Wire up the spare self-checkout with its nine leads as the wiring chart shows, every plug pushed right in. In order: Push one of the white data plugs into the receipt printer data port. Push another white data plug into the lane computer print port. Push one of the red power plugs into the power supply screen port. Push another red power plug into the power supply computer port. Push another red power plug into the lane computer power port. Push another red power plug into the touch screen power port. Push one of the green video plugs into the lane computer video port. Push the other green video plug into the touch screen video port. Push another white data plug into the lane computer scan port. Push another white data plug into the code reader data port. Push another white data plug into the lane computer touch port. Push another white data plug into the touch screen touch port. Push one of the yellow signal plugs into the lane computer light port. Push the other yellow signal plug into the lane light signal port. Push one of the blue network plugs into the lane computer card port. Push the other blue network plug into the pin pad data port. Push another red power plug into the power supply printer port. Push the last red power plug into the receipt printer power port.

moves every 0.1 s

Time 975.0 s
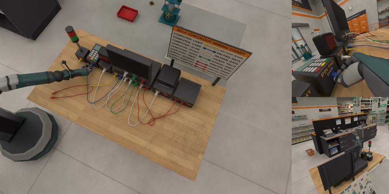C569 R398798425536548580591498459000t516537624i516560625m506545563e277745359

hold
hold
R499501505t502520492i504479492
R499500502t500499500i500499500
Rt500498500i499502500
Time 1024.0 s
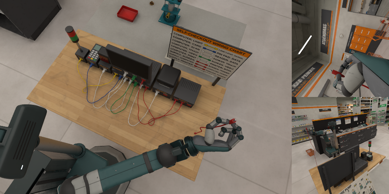C569 R566631282544450575587503451001t519535607i520556608m507545562e438680230

hold
hold
hold
hold
hold
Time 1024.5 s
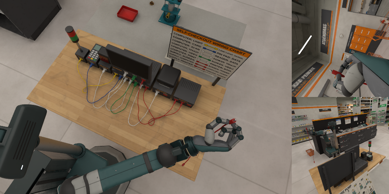C569 R566631282544450575587503451001t519535607i520556608m507545562e438680230

hold
hold
hold
hold
hold
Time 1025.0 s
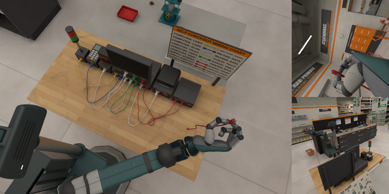C569 R566631282544450575587503451001t519535607i520556608m507545562e438680230

hold
hold
hold
hold
hold
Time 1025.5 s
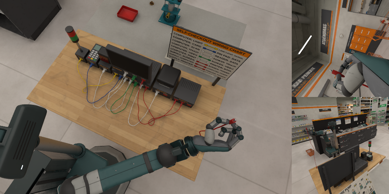C569 R566631282544450575587503451001t519535607i520556608m507545562e438680230

hold
hold
hold
hold
hold
